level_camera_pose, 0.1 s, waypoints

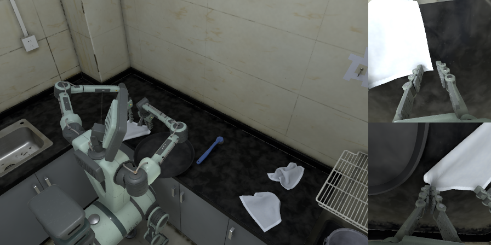R -234 1269 1341, 5 96 26, -82 -11 57, 3. L -389 1286 1437, 0 100 0, -83 0 55, 37. Camera 2027, -1 68 74, 100 1 0
R441817585505596526418489557003 L403822609500600500417500555037

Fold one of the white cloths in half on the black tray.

R441817585506596526418490557004 L403823609500600500417500556037
